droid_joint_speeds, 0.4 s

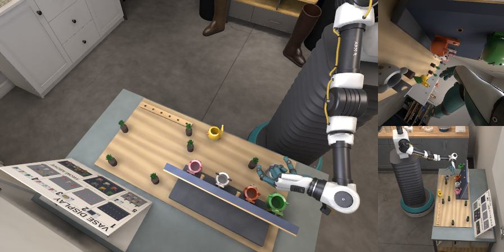R joints 51 -4 23 -62 -109 33, 476 -330 165, -84 -40 -36, 48 -86 -15, 85, tips 15 -3 125, 24 97 125, 6 97 125, -10 40 66, -21 39 60. Torso joints 443. Base. Camera 805 -565 914, -49 -11 -86, -20 98 -1

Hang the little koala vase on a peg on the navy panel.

[-0.02, -0.08, 0.09, 0.27, 0.12, 0.67, 0.11, 0.000, 0.000, 0.000, 0.000, 0.000, 0.000, 0.000, 0.000, 0.000, 0.000, 0.000, 0.000, 0.000, 0.000, 0.000, 0.000, 0.000, 0.000, 0.000]
